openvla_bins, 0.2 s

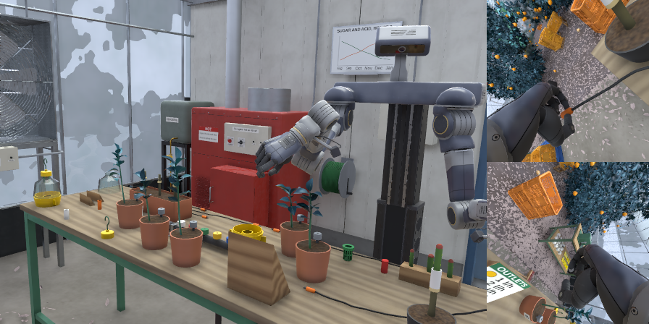R 59 41 1119, -49 70 52, -64 12 -76, 13, tips 17 27 107, 17 67 108, 6 43 74, -10 40 66, -21 39 60. L 669 345 904, 28 96 -6, 61 -12 78, 2, tips 16 -35 105, 20 -58 108, 6 -45 63, -10 -44 55, -22 -42 50. Base. Camera 624, 3 -98 -18

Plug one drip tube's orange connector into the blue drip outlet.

131 128 126 128 128 128 35 128 128 128 128 128 128 128 128 128 128 128 128 128 128 128 131 130 126 128 128 128 0 128 128 128 128 128 128 128 128 128 128 128 128 128 128 128 127 143 129
